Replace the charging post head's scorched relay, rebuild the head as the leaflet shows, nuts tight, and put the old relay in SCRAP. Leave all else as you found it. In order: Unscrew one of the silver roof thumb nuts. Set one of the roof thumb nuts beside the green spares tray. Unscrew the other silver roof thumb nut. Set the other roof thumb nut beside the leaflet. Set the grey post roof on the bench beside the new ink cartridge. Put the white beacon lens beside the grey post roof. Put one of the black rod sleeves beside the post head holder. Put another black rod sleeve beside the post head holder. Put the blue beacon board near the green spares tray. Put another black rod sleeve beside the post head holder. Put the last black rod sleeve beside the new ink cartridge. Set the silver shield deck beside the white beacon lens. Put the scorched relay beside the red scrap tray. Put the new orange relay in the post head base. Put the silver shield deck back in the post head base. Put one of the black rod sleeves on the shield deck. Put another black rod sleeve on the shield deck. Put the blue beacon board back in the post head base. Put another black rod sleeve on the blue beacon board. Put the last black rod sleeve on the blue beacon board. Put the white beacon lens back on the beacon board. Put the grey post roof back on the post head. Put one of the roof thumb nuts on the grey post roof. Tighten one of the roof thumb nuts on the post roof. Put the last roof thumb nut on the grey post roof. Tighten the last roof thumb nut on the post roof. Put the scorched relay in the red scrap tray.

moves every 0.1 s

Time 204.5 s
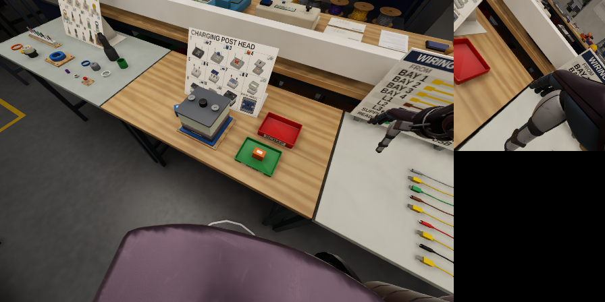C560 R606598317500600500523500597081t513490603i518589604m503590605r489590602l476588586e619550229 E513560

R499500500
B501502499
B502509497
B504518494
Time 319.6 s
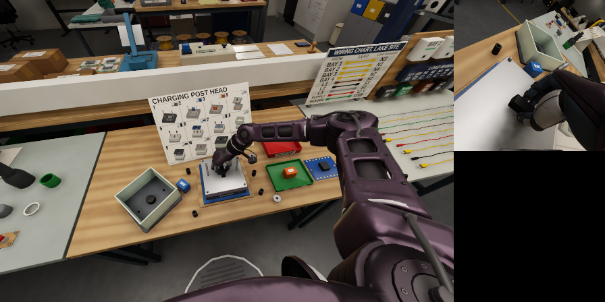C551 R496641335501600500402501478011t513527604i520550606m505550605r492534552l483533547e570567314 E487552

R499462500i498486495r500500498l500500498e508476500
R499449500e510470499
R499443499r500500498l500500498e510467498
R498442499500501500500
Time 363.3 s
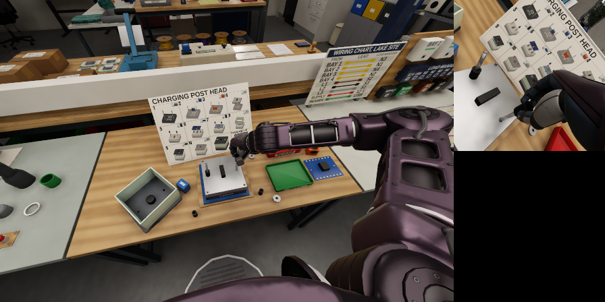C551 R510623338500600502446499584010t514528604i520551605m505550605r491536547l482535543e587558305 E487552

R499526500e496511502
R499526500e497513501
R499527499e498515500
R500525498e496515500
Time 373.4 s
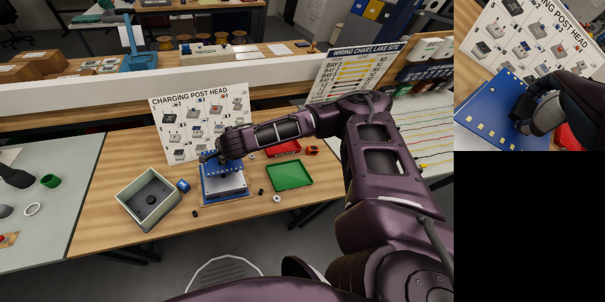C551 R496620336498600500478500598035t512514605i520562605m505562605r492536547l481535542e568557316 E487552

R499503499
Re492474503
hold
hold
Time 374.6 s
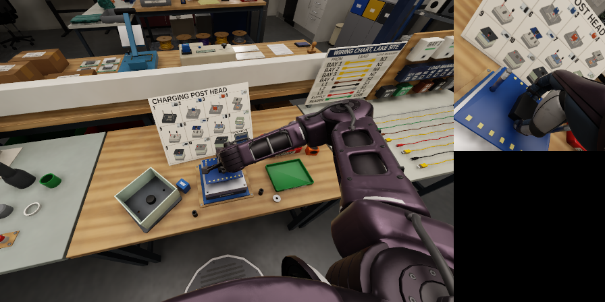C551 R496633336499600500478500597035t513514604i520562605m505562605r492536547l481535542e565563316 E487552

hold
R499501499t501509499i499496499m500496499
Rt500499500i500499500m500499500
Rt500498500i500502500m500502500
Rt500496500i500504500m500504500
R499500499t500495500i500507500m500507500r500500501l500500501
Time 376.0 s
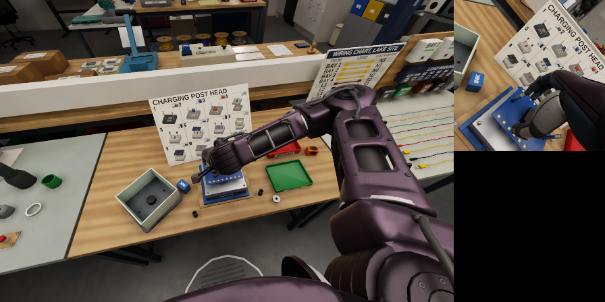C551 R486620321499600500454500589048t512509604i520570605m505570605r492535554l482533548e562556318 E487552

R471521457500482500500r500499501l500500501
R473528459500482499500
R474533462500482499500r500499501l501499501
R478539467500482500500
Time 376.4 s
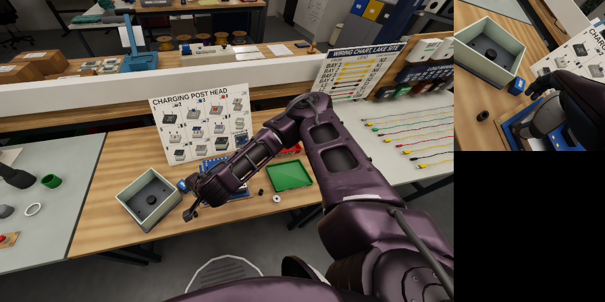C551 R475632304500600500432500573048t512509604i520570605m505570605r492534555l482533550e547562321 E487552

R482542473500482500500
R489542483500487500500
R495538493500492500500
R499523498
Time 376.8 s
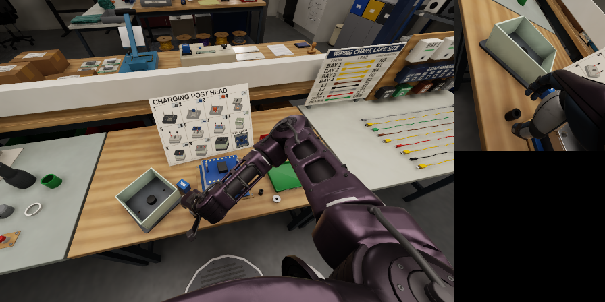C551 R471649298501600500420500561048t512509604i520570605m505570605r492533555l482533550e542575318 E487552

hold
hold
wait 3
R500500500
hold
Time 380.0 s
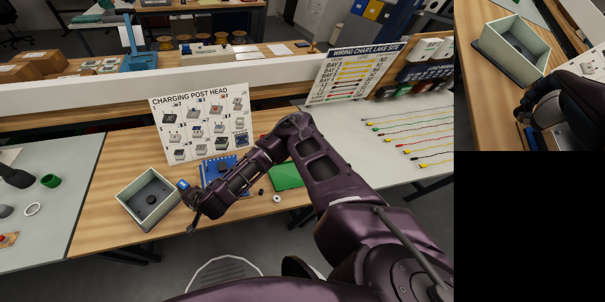C551 R472642301500600500424500565010t513527604i520549606m505549605r492533553l482533548e543571319 E487552

R508455527500510500500r500500498l501500498e516460506
R510457532500510500500
R511459535500510499500r500500498l500500498
R512462539500510499500
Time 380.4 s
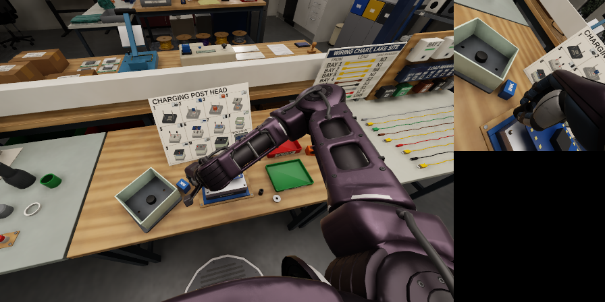C551 R477624315500600500435500576009t513526604i520548605m505548605r492533551l483533546e551555320 E487552

R512467541500510500500
R511482536500508500500m500493497r499501498l500501499e516481496
R509494530501507500500
R504500517
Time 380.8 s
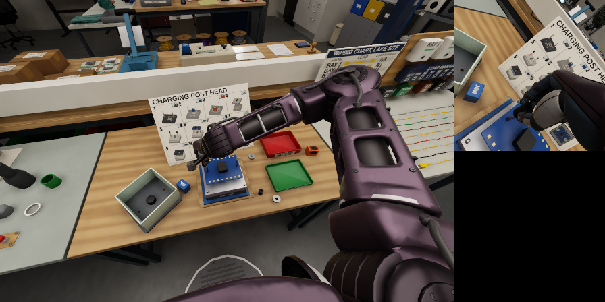C551 R481616331500600500445500584010t513526604i520548605m505548605r492534548l482534544e558547319 E487552

R501501505500502499500
Rr500501499l500501499
hold
hold
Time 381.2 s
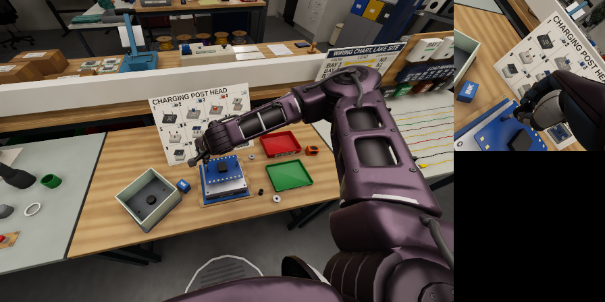C551 R482616332500600500447500585010t513526604i520548605m505548605r492535547l482535543e558547319 E487552

hold
R499500498
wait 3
R499500499502500502500
R499502499503500503500
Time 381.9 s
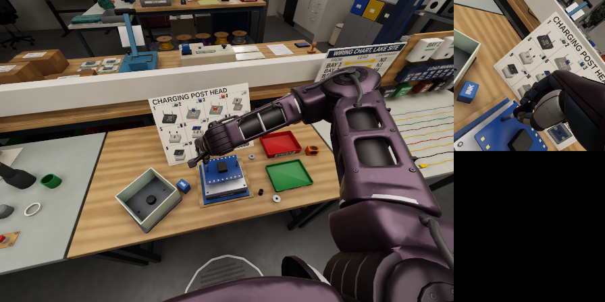C551 R482616332499600501446499584010t513526604i520548605m505548605r492535547l482535543e558548319 E487552

R499504499
R499506499
R499508499
R499510499
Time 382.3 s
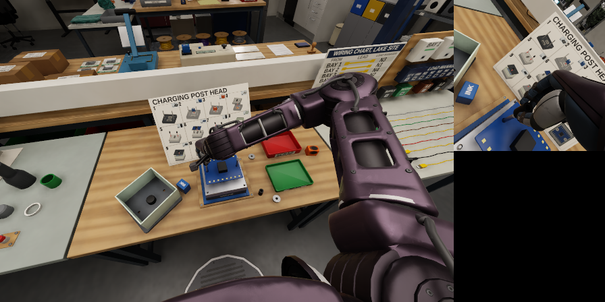C551 R482619332498600502447497584010t513526604i520548605m505548605r492535547l482535543e559551319 E487552

R499514499
R499518499
R499521499
R499521499e497514500
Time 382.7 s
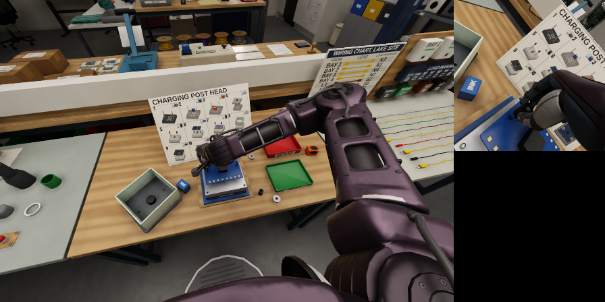C551 R482626332498600502447497584010t513526604i520548605m505548605r492535547l482535543e558556319 E487552

R499517499e497510500
R499512499e498508500
R499506498
hold
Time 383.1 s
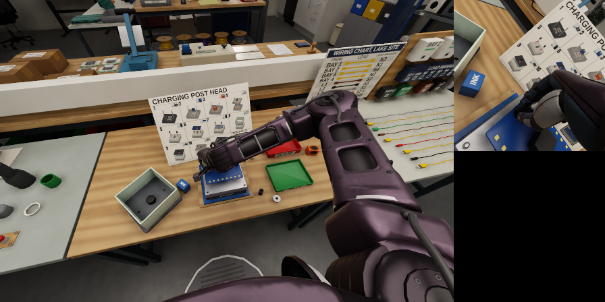C551 R482631332498600502447497584009t512526604i520548605m505548605r492535547l482535543e557559319 E487552

hold
R499501499t500511497i499494498m500494497r500501500
R499502499t500504499i500498499m500498499
R499501499t500499500i500501500m500501500r500499500
R499498499t500497500i500504500m500504500r500499500
R499484499t500495500i500505500m500505500
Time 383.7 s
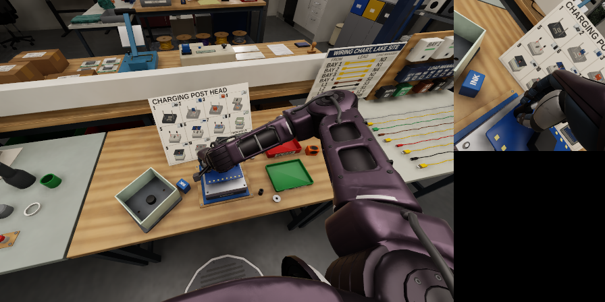C551 R482631332498600502447497584013t512524604i520550605m505550605r492534547l482535543e557559319 E487552

R500468499t500487500i500516500m500515500r500500503l500500502
R505456497t500491500i500513500m500513500r500499503l500499503
R513455495t500495500i500509500m500509500r500501505l500498505e518463494
R529471492m501502500r500500505l500499503e531475488
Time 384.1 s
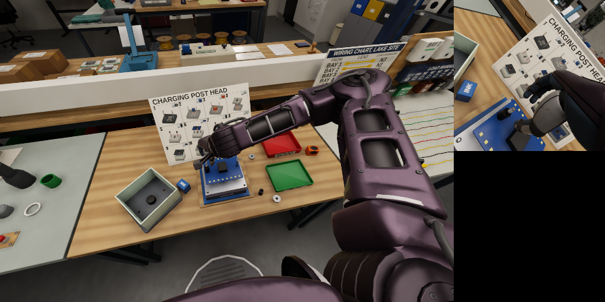C551 R486613331497600503446496584036t512515604i520563605m505564605r492534551l482533547e562548318 E487552

R544493489499500499500l500500503e546494481
R550510488r500499503l500500501e550508477
R551519488l500500501e549513473
R548525488l500500501e544515471
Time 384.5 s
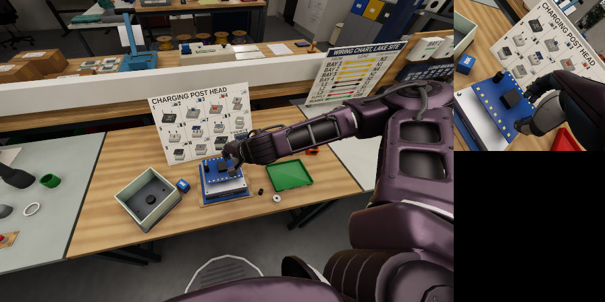C551 R505616327498600502447497584036t512515604i520563605m506563605r492534555l482533548e582548308 E487551

R545528488499500499500l501500502e542518468
R543531489
R542535490499500499500
R538538491e525521468
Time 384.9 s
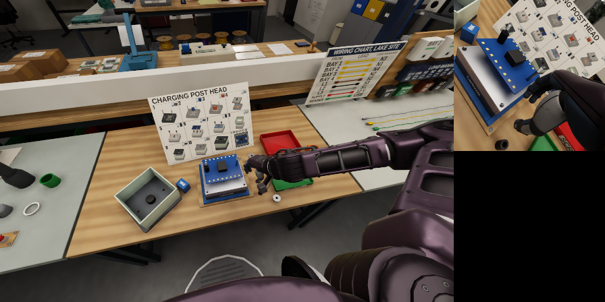C551 R526631322499600501446499584036t512515604i520563605m506563605r492533555l482533550e598556295 E487552

R534541492e519521472
R523540495500500499500e508519485
R511536497e499516498
R503522499
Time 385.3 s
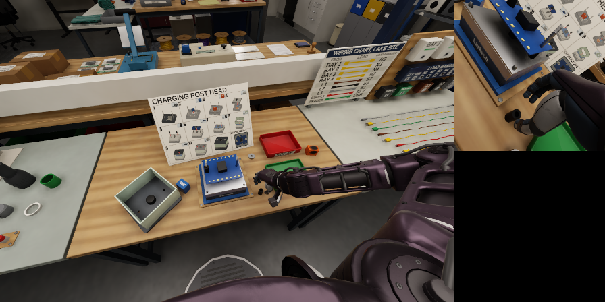C551 R535648320499600500446500584036t512515604i520563605m506563605r492533555l482533550e602565288 E487552

R500507500
R499500499
hold
R499501499t500505500i500495500m500495500
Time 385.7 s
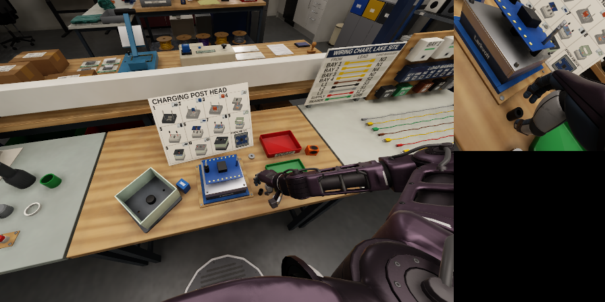C551 R535649320499600500446499584036t512515604i520563605m506563605r492533555l482533550e601566288 E487552

R499508500
R499514500499500499500t500505500i500495500m500494500
R499515500t500504500i500495500m500494500
R499513500t500504500i500495500m500494500
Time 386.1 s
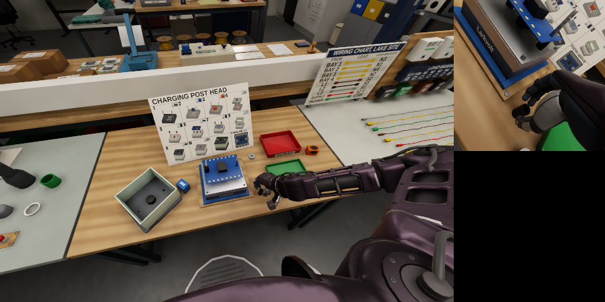C551 R535654320500600499446501584023t512521605i520557605m506556606r492533555l482533550e600568290 E487552

R499508500t500504500i500495500m500494500
R500504500t500504500i500495500m500494500
R500501499t500504500i500495500m500494500
Rt500505500i500495500m500494500
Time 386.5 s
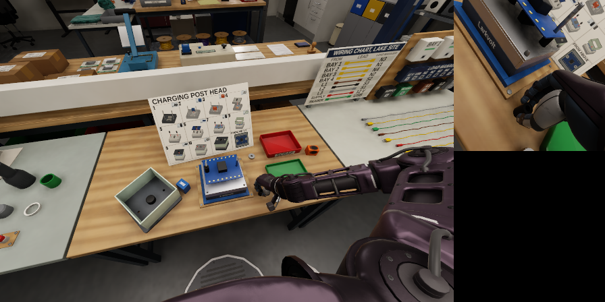C551 R535656320500600499446501584013t512524605i520551606m506550606r492533555l482533550e599570290 E487552

Rt500499500i500494500m500499499
Rt500499500i500494500
R499500500t501508498i499498499m499495498l500500499
R499499500t502515496i499497498m499493498r500500498l500500498
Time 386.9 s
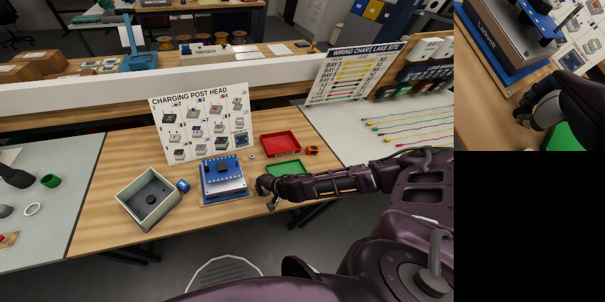C551 R535656320500600499446501584012t512524605i520548606m505548605r492533555l482533550e599570290 E487552

R499491500t501513497i499499499m500494499
R499480500t501512496i499496498m500494497r500500497l500500498
R495468502t500511497i499495498m500493497l501500498
R490459505i499494498r500500498
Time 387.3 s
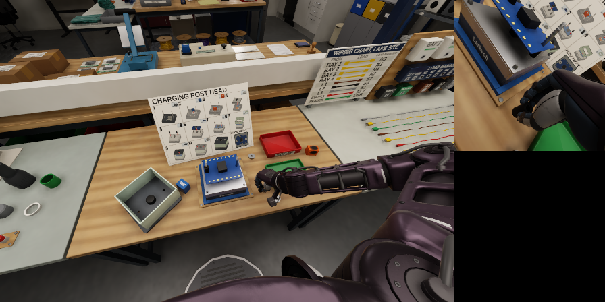C551 R534646321500600500446500584010t513526604i520549605m506548606r492533552l482533547e601566289 E487552

R484455510t500512497r500500498l501500498e501479504
R479454514t500514496m499492496r500500498l500500498e494480511
R474456518t500512496m499493496r500500498e489478518
R472459520t500511497r500500498l500500498
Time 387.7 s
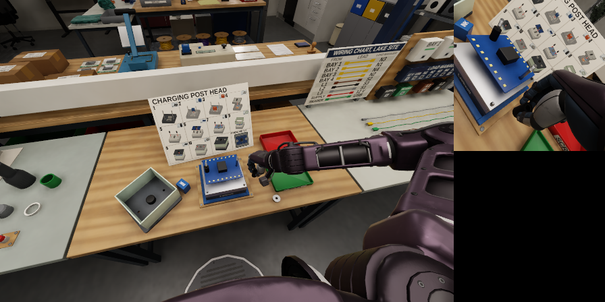C551 R524626328500600500446500584010t513526605i520549605m505548605r492533550l482533545e599557293 E487552

R469462522m500493497r500501498
R468467522
R470480520
R476493516
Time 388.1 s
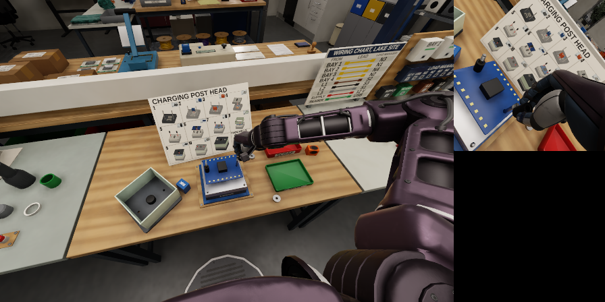C551 R512615337501600499446501584010t513526605i520548605m505548606r492534549l482533544e589550303 E487552

R486499509i499496498r499501499l500501499
hold
hold
hold
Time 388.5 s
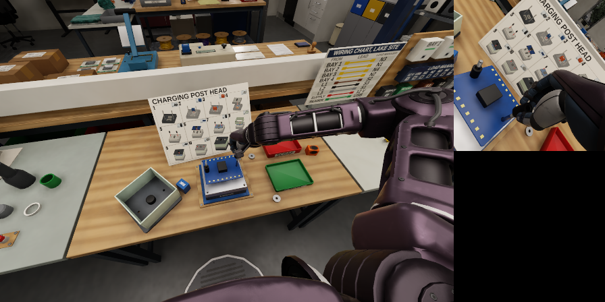C551 R510615338500600499446501584010t513526605i520549605m505548606r491535548l482534543e585550306 E487552

R499501499503500497500
R499502500505500494500t499511497r500501499l500501499
R498502500504500495500
R499501499
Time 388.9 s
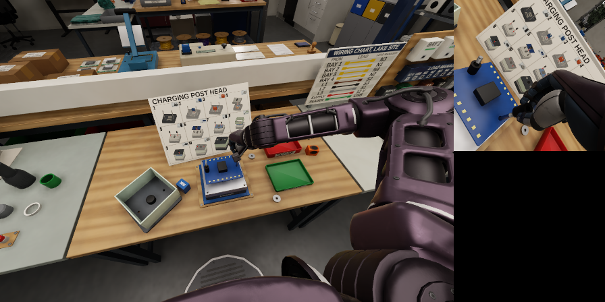C551 R510616339506600504446500584010t513526605i520548605m505548606r491535547l482535543e584550307 E487552

R500503499
R500505499
R499507499
R499510499
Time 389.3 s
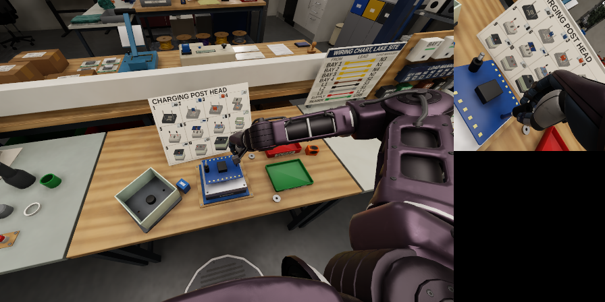C551 R510618339506600504446500584010t512526605i520548605m505548606r491536547l482535542e583551308 E487552

R499514499e497505502
R499518499
R499520499
R499520499
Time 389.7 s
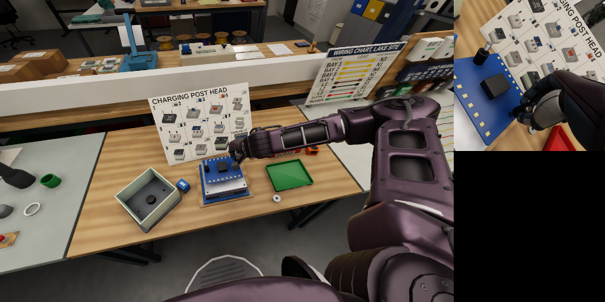C551 R510625339506600504446500584010t512526605i520548605m505548606r491536547l482535542e582555308 E487552

R499517500
R499512499
R499506499
hold
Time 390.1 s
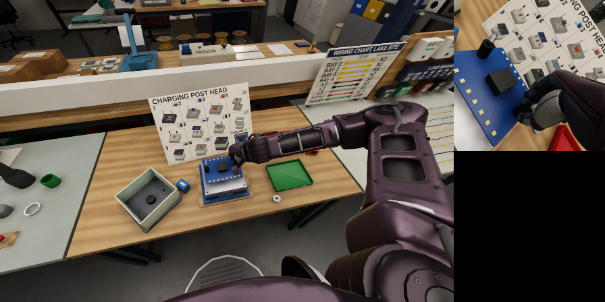C551 R510631339506600504446500584010t512526605i520548605m505548606r491536547l482535542e581559309 E487552

Rt501512496m499492496
Rt501514496m499491496
Rm500493497r500501500
Rt500507499i500506501m500496498r500500501
